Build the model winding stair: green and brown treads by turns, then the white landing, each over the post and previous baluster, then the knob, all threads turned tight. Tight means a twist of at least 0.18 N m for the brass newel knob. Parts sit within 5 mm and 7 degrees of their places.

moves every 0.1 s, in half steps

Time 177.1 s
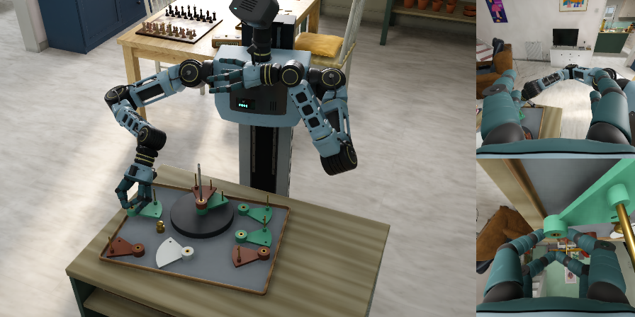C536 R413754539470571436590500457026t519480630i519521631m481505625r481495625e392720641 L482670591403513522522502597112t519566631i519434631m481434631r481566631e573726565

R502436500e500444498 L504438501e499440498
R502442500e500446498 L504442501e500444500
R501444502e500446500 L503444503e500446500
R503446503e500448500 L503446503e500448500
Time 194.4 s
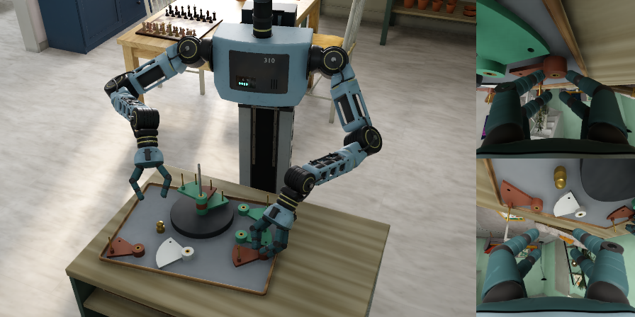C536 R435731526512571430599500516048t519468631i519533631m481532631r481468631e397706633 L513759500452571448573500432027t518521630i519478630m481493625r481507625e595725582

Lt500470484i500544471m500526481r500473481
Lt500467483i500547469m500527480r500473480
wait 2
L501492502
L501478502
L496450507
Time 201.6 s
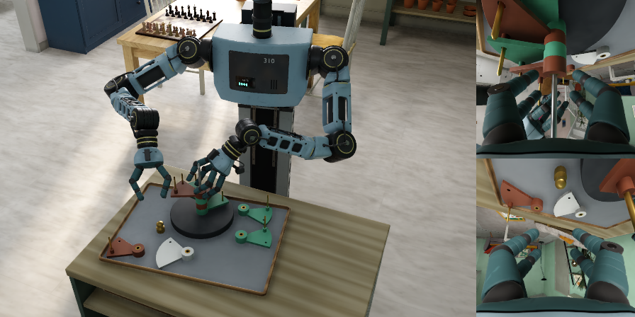C536 R435731526512571430599500516048t519468631i519532631m481532631r481468631e397707633 L467736541432568471541501409048t519532631i519468631m481469631r481531631e574725576

L553452519500498500500
L568446516e545494501
L573454503500496498500r500501501
L559472475500496498500
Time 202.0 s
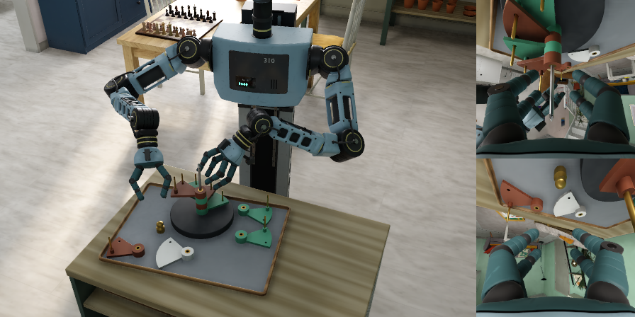C536 R435731526512571430599500516048t519468631i519532631m481532631r481468631e397706633 L475729544433568470541501409048t519532631i519468631m481469631r481531631e581724576

L532486444500494498500
L502496416501492496500
L476502395501490496500
L461512388501490496500
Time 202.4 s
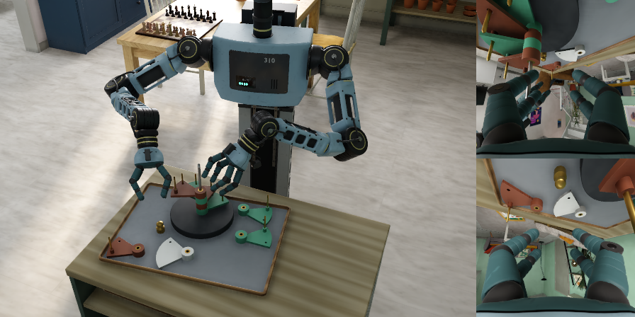C536 R435731526512571430599500516048t519468631i519532631m481532631r481468631e397706633 L479727532435569468545501411048t519532631i519468631m481469631r481532631e580720574

L455528388500490498500
L458548395499490498500
L461564404499492498500
L469566423499494498500
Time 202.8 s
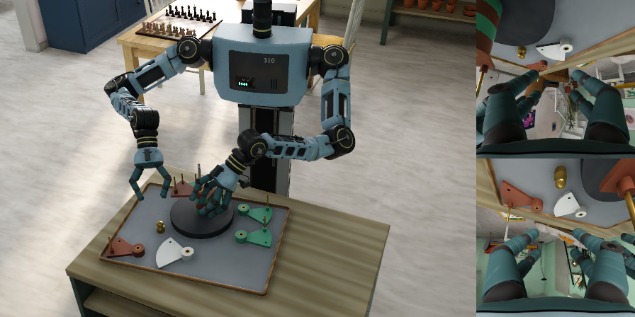C536 R435731526512571430599500516048t519468631i519532631m481532631r481468631e397706633 L472733516438570466549501413048t519532631i519468631m481469631r481532631e569716570

L479556443498494500500
L488538466
hold
hold
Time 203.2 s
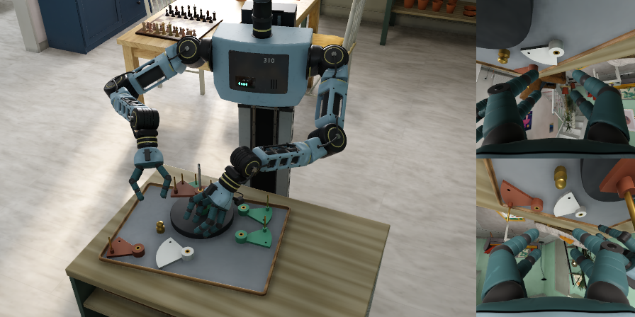C536 R435731526512571430599500516048t519468631i519532631m481532631r481468631e397706633 L468741506439571464551500414048t519532631i519468631m481469631r481532631e564715570

hold
L502500500500500500500
hold
hold
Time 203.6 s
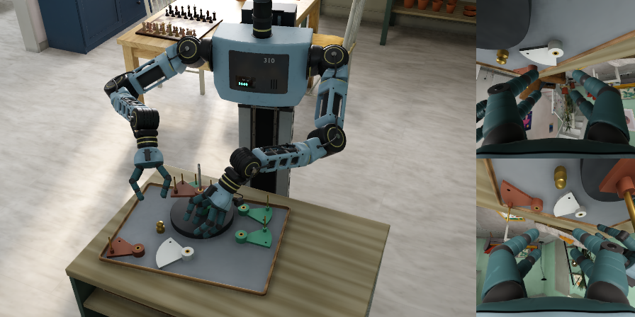C536 R435731526512571430599500516048t519468631i519532631m481532631r481468631e397706633 L468742506439571464551500414048t519532631i519468631m481469631r481532631e563715570

L493504496
L483512492
L465524483
L455538475
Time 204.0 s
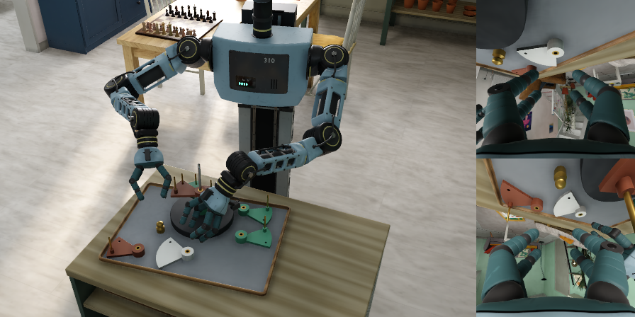C536 R435731526512571430599500516048t519468631i519532631m481532631r481468631e397706633 L464745504439571464551500414048t519532631i519468631m481469631r481532631e560714570

L455552475500500500500
L463560481
L480562491
L492556498t500494500i500506500m500506500r500493500
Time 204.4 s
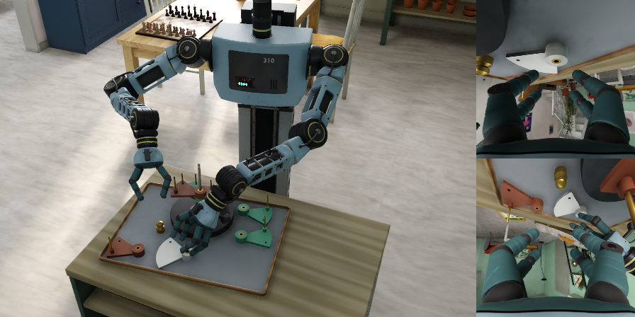C536 R435731526512571430599500516048t519468631i519532631m481532631r481468631e397706633 L459753500439571464551500414048t519532631i519468631m481469631r481532631e549711572

L500542500t500488500i500512500m500512500r500487500
L504528501t500487500i500512500m500512500r500487500
L503514503t500496499i500505499m500505499r500494498
Lt500487495i500519493m500519493r500480492
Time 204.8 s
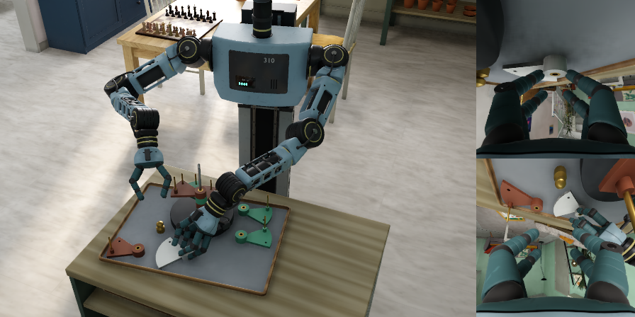C536 R435731526512571430599500516048t519468631i519532631m481532631r481468631e397706633 L458759500439571464551500414029t519522632i519476631m481479631r481521631e547711573

Lt500479491i500532485m500530485r500470485
Lt500474488i500539479m500535480r500466480
Lt500471484i500544472m500528479r500473480
Lt500470484i500545471m500526481r500475481
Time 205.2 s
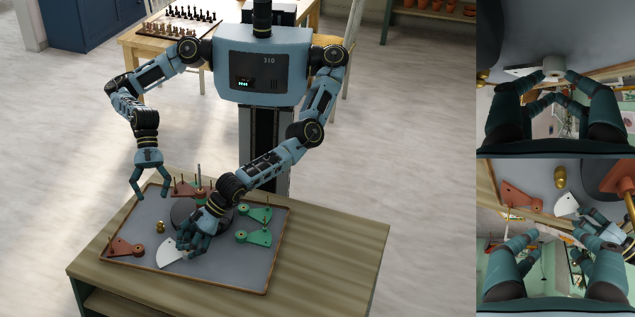C536 R435731526512571430599500516048t519468631i519532631m481532631r481468631e397706633 L458759500439571464551500414026t519519629i519478630m481495625r481505625e547711573

Lt500468483i500547469m500528479r500472480
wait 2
L504490501
L504476501
L506456501500498500500
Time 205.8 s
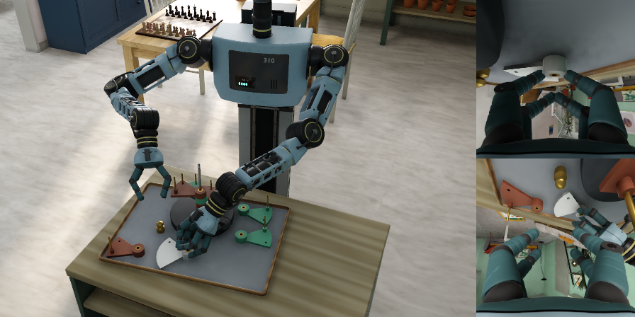C536 R435731526512571430599500516048t519468631i519532631m481532631r481468631e397706633 L458759500439571464551500414025t519519629i519477630m481495625r481504625e547711573

L510442502500494500500
L518446500500486500500
L530462497500476500500
L540480495500466500500
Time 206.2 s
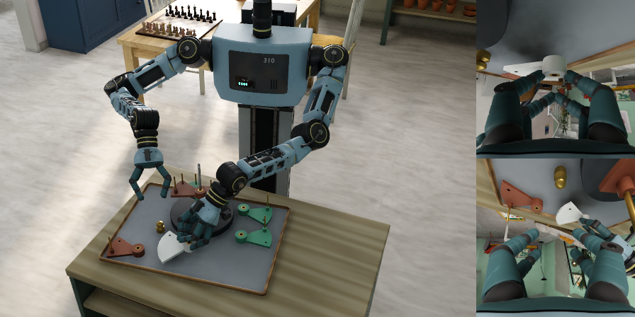C536 R435731526512571430599500516048t519468631i519532631m481532631r481468631e397706633 L460751500441571461555500417025t519519629i519477630m481495625r481504625e552711571

L551492492500458500500
L556496491500452502500t499469484i500548468r500473479
L560498492500450502500
L560498490500448500500
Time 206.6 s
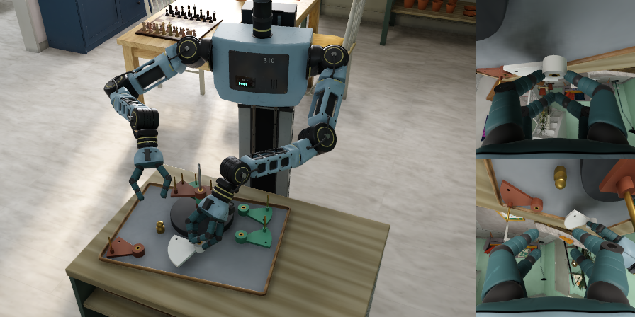C536 R435731526512571430599500516048t519468631i519532631m481532631r481468631e397706633 L469750498454571447576500435025t518519629i519478630m481495625r481504625e557715572

L560498490500448500500
L560498490500448500500
L560498492498448500500
L562498492498448500500
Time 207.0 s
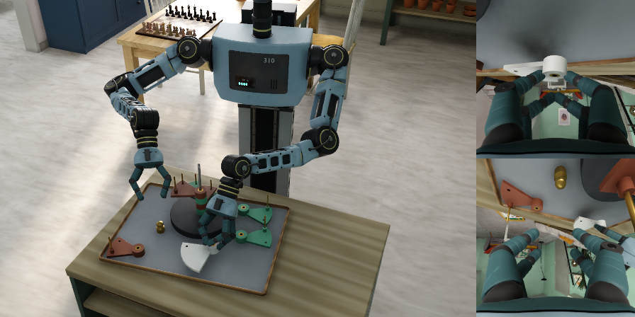C536 R435731526512571430599500516048t519468631i519532631m481532631r481468631e397706633 L479749496471571436591500459025t518519629i519478630m481495625r481504625e559718573

L560502492500450500500
L556514491500454500500
L549528493500458500500
L538540495500468500500
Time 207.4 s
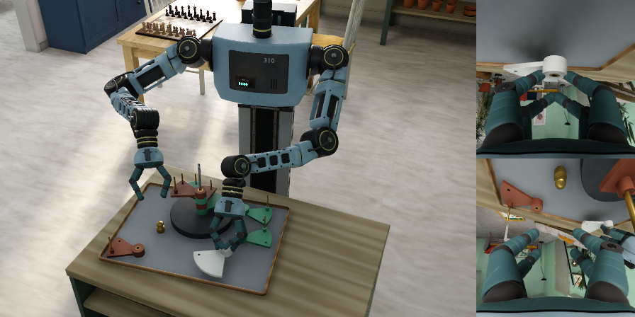C536 R435731526512571430599500516048t519468631i519532631m481532631r481468631e397706633 L489751494489571430599500485025t518519629i519478630m481495625r481504625e559720575

L527542498500476500500
L516534500
L510524502
L503516503
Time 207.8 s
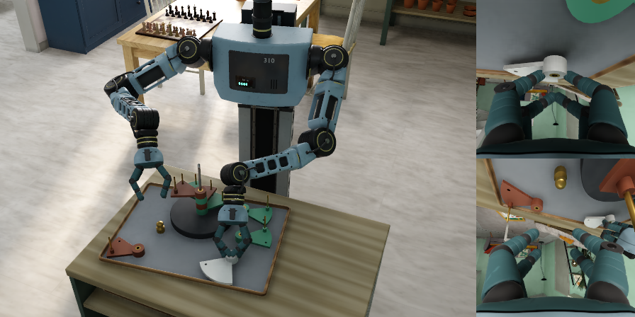C536 R435731526512571430599500516048t519468631i519532631m481532631r481468631e397706633 L492757493497571430600500495025t518519629i519478630m481495625r481504625e557721576

L503512503
L501508502i499548467
L502506500t501476490i499539478m500523485r500478485
Lt500491498i500515496m500508496r500492496
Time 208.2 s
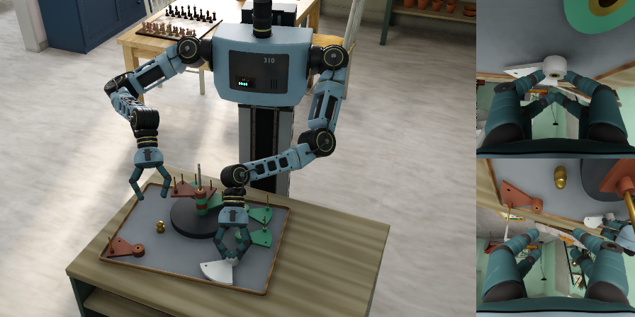C536 R435731526512571430599500516048t519468631i519532631m481532631r481468631e397706633 L492759494497571429600500495025t518519630i519478630m481495625r481504625e557721576

Lt500501500i500499500m500499500r500501500
Lt500503500i500497500m500497500r500503500
Lt500504499i500495500m500496500r500505500
Lt500512500i500488500m500482503r500519503
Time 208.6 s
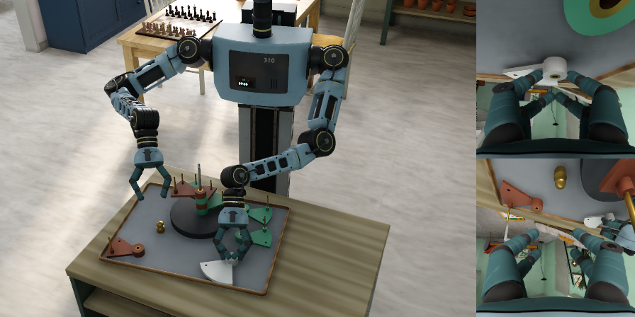C536 R435731526512571430599500516048t519468631i519532631m481532631r481468631e397706633 L492760493497571430600500495032t518523630i519474630m481491626r481507626e557721576

Lt500512500m500480504r500521504
Lt500506501i500492500m500482504r500519504
L503498503m500489503r500512503
Li500501501
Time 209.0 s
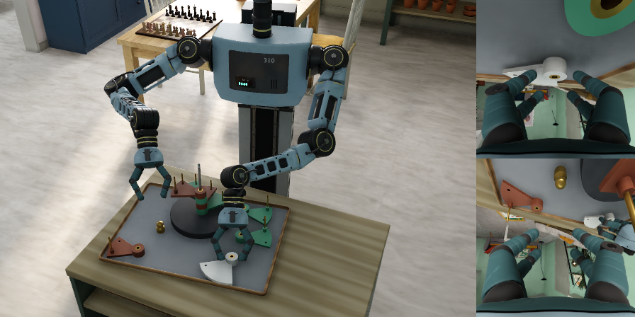C536 R435731526512571430599500516048t519468631i519532631m481532631r481468631e397706633 L492759493497571430600500495052t518533631i519465631m481472630r481528630e557721576

Li500503501m500496501r500504501
hold
hold
hold
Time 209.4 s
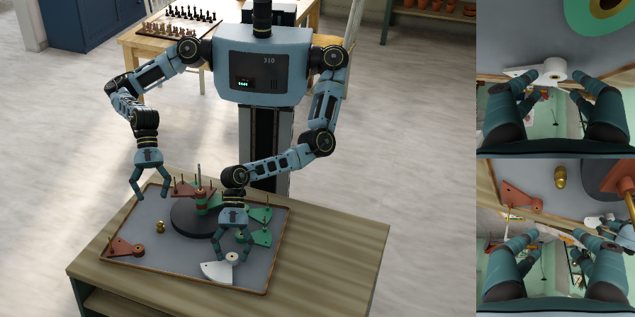C536 R435731526512571430599500516048t519468631i519532631m481532631r481468631e397706633 L492760493497571430600500495049t518532631i519467631m481469631r481531631e557721576

hold
L501488502
L501474502
L503448505500498500500
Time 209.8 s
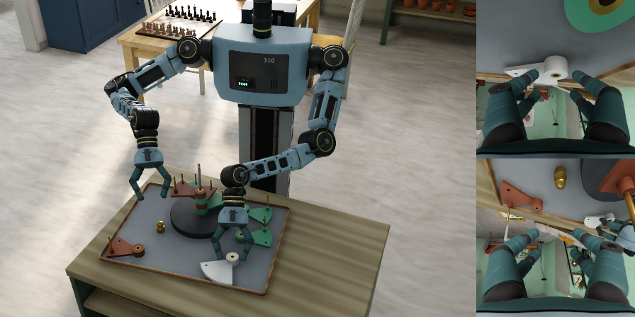C536 R435731526512571430599500516048t519468631i519532631m481532631r481468631e397706633 L492758494497571430600500495048t518532631i519468631m481468631r481532631e557721576

L502428507502496500500
L504418515504488499500
L504422526506480499500
L505444540510468500500
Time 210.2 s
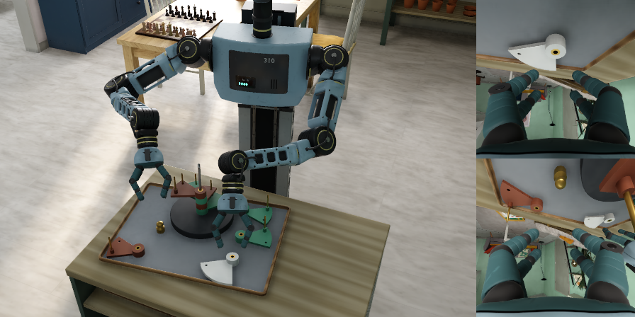C536 R435731526512571430599500516048t519468631i519532631m481532631r481468631e397706633 L493748495499572431600500499048t518532631i519468631m481468631r481532631e556719574

L505464548512460501500
L506484553514456501500
L507494557516454502500
L508498560516452504500
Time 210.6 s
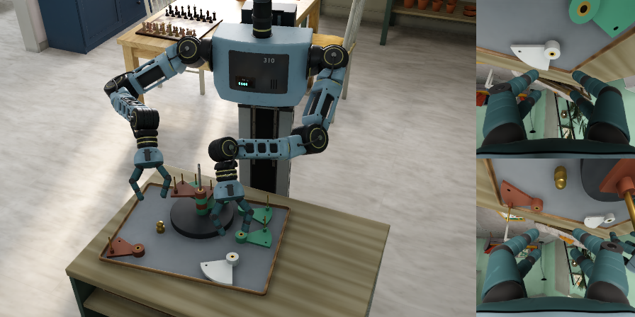C536 R435731526512571430599500516048t519468631i519532631m481532631r481468631e397706633 L493742502513576437598500520048t518532631i519468631m481468631r481532631e550717575

L508500560516452504500
L508500560515452506500
L508500560515454506500
L509500556513456507500
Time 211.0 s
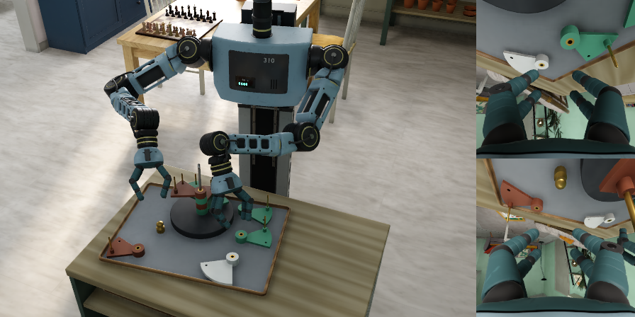C536 R435731526512571430599500516048t519468631i519532631m481532631r481468631e397706633 L495742513527583451588500548048t518532631i519468631m481468631r481532631e544716578

L509500549513462507500
L507500539509470506500
L506500526505478503500
L504500515
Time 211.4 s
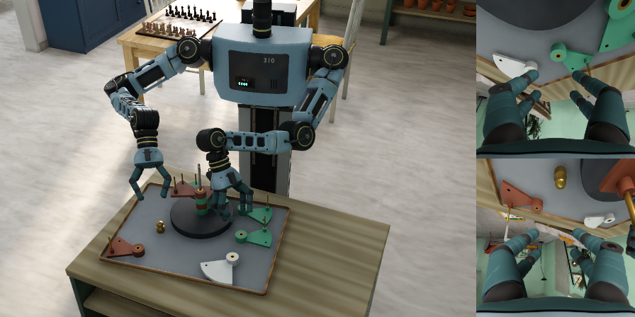C536 R435731526512571430599500516048t519468631i519532631m481532631r481468631e397706633 L495743520532586461577500564048t518532631i519468631m481468631r481532631e541716580

L504498509502494500500
hold
L503498503
hold
hold
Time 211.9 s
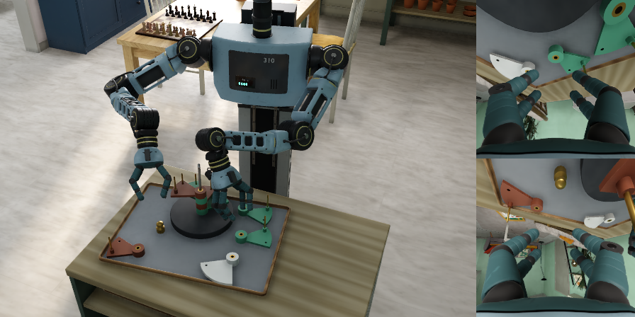C536 R435731526512571430599500516048t519468631i519532631m481532631r481468631e397706633 L496743521533587462575500566048t518532631i519468631m481468631r481532631e541716580

L508506494
L516512485
L527526474
L530540468500502500500
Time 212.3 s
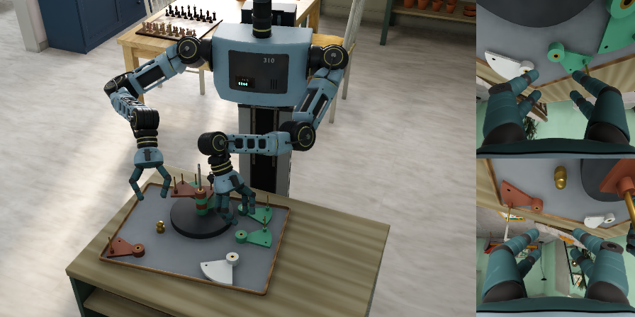C536 R435731526512571430599500516048t519468631i519532631m481532631r481468631e397706633 L497744519533587463575500566048t518532631i519468631m481468631r481532631e542717580

L525556473
L518564484
L510564494
L504556499t500494501i500506500m500506500r500494500
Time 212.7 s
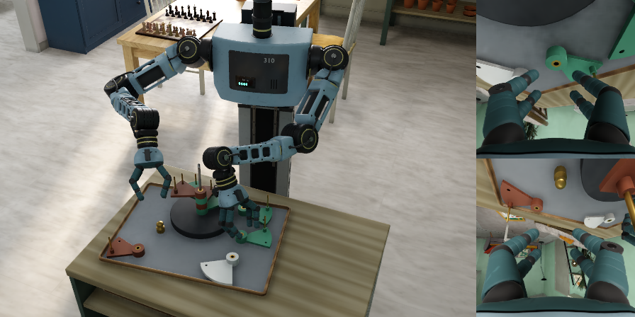C536 R435731526512571430599500516048t519468631i519532631m481532631r481468631e397706633 L501756515533586462576499565048t518532631i519468631m481468631r481532631e544719580

L504544501t500488501i500513500m500512500r500488500
L501530502500500502500t500488500m500513500r500488500
Lt501496499i500507499m500507499r500493499
Lt501487495i500521492m500521492r500480493
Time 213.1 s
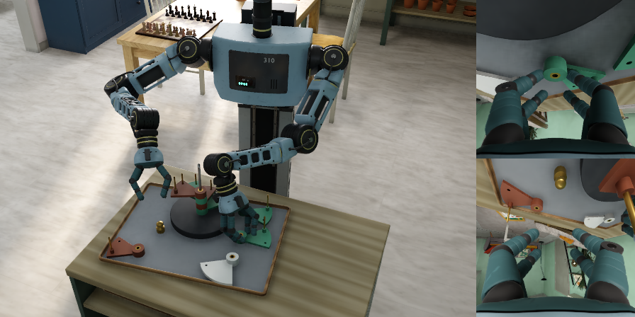C536 R435731526512571430599500516048t519468631i519532631m481532631r481468631e397706633 L501760515533587462576500565030t518523631i519477632m481480631r481520631e544720581

Lt500476489i500537480m500533481r500467482
Lt500470485i500543473m500538475r500462475
Lt500470484i500544471m500526480r500473480
Lm500525482
Li500544470
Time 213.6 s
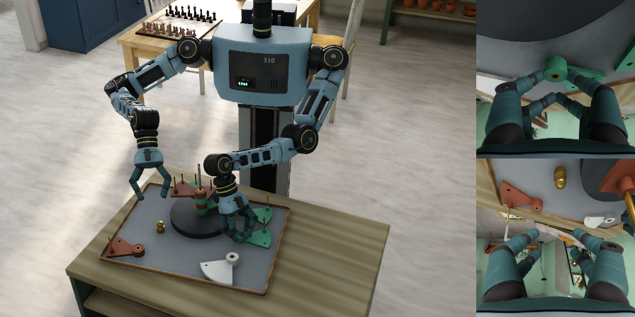C536 R435731526512571430599500516048t519468631i519532631m481532631r481468631e397706633 L501761515532587462576500565026t519521630i519478631m481496624r481505625e544720581

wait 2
Le507492487
L502500500e520478470
L502500500e530464454
Le534450446
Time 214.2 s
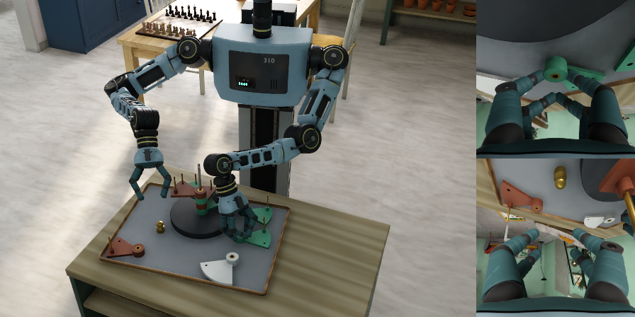C536 R435731526512571430599500516048t519468631i519532631m481532631r481468631e397707633 L500761515532587462576500565026t519521630i519479630m481496624r481505625e547718578

L504500501500500500500e530442445
Le524434450
Le517428455
Le510422459
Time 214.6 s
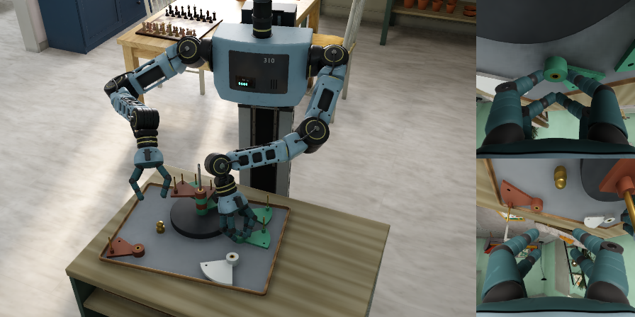C536 R435731526512571430599500516048t519468631i519532631m481532631r481468631e397706633 L500761515532586461576500565026t519521630i519479630m481496624r481505625e552708569

Le502420466
L506498499e496422472
L506488499e496440481
L504472499e501458488
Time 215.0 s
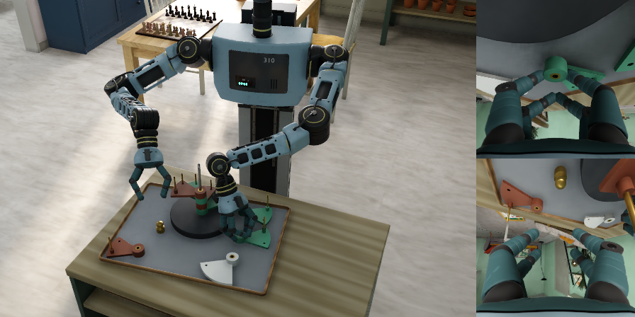C536 R435731526512571430599500516048t519468631i519532631m481532631r481468631e397706633 L500760515533586461576500565026t519521630i519478630m481496624r481505625e552696564

L501444502502502500500e509464490
L499418506502508500500e515458487
L494392509500518500500e522450485
L489374510500528500500e529438484
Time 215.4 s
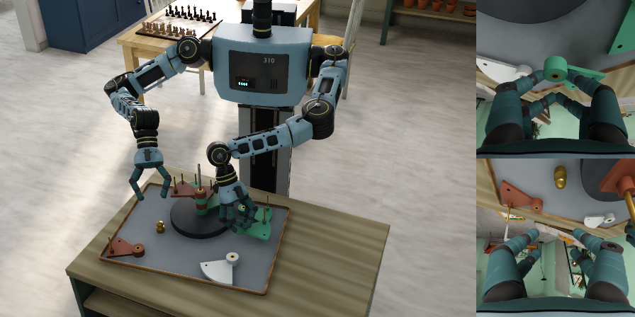C536 R435731526512571430599500516048t519468631i519532631m481532631r481468631e397706633 L500749516531587461579500562026t519521630i519478630m481496624r481505625e555689562

L487364511500536500500
L485360513500542500500e528424488
L482360514500546500500e522424493
L482362514500548500500e521426497
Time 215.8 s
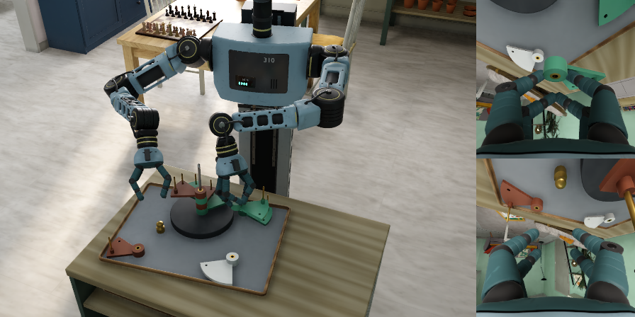C536 R435731526512571430599500516048t519468631i519532631m481532631r481468631e397706633 L497727517521587455590501543026t519521630i519478630m481496624r481505625e560678560

L480368516500550500500t500471485i501545469e520436501
L480380516500550500500e518444502
L480402516500550500500
L482428514500548500500i501544469
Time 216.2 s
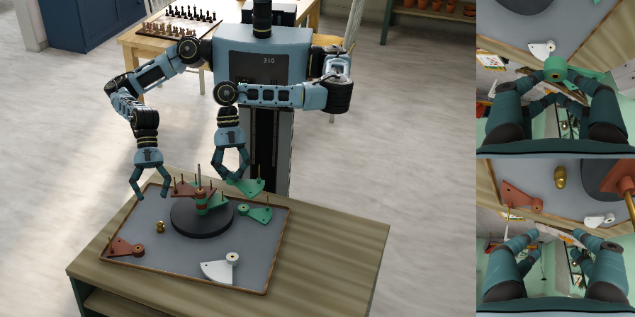C536 R435731526512571430599500516048t519468631i519532631m481532631r481468631e397706633 L493707519507587451599501516026t519521630i519479630m481496624r481505625e564668560

L482456516500550500500i501545469
L482478516498548500500i501545469
L479492518500550500500i501545469
L479498518500550500500i501545469
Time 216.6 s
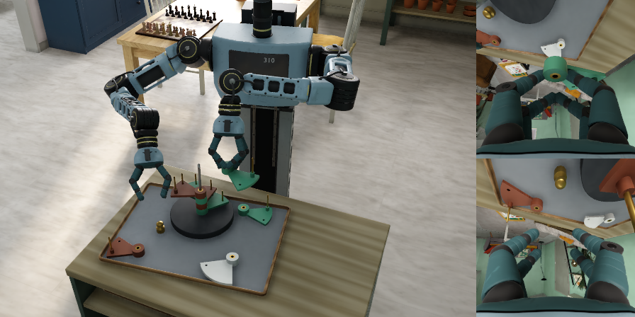C536 R435731526512571430599500516048t519468631i519532631m481532631r481468631e397706633 L490702521495587450600500491026t519521630i519479630m481496624r481505625e567666560

L482498516500550500500i501545469
L481498518500550500500i501545469
L482498516500548500500i501545469
L481498518500548500500t500471486i502545469
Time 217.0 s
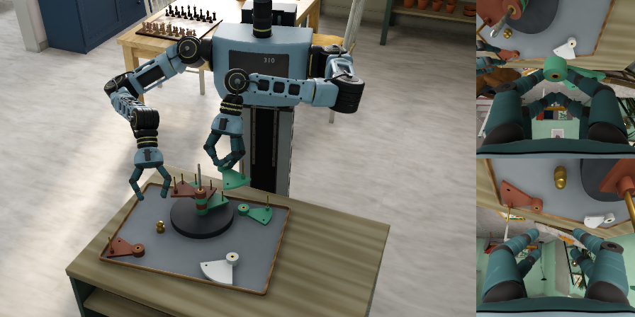C536 R435731526512571430599500516048t519468631i519532631m481532631r481468631e397706633 L485702524480587454592500460026t519521630i519479630m481496624r481505625e571668559

L481500518500550500500i502545469
L481498518500550500500i502545469
L481498518500550502500i502545469
L481498520500550502500i502545469
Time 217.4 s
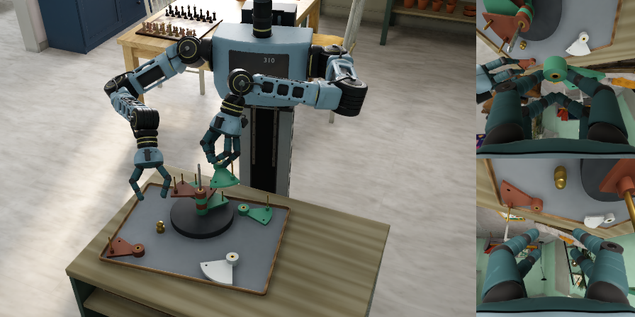C536 R435731526512571430599500516048t519468631i519532631m481532631r481468631e397706633 L481702527468587462577500436026t519521630i519479630m481496624r481505625e573670559

L483498520500550500500i502545469
L483498520500550500500i502545469
L483498519500548500500i502545469
L483498519500548502500i502545469
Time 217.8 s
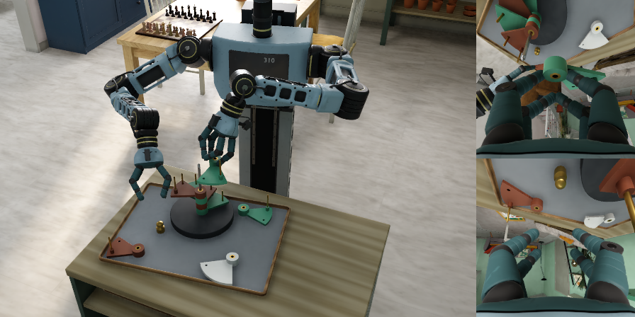C536 R435731526512571430599500516048t519468631i519532631m481532631r481468631e397706633 L477702530459587472556500417026t519521630i519479630m481496624r481505625e573672559

L483498519500548502500i502545469
L483498520500550500500i502545469
L483500520500550500500i502545469
L483498520500550500500i502545469
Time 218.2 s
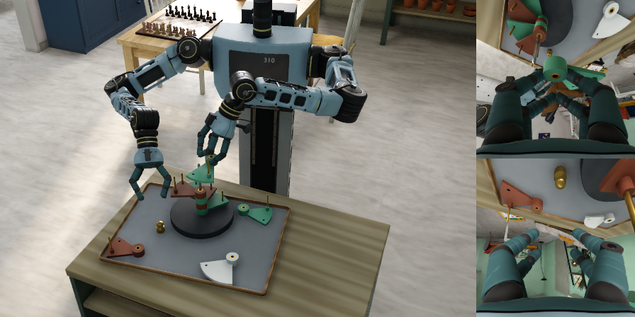C536 R435731526512571430599500516048t519468631i519532631m481532631r481468631e397706633 L474702533453587483534500406026t519521630i519479630m481496624r481505625e572675559

L483498520500550502500i502545469
L485498521500550502500i502545469
L485498521500550502500i502545469
L485498519500548500500i502545469
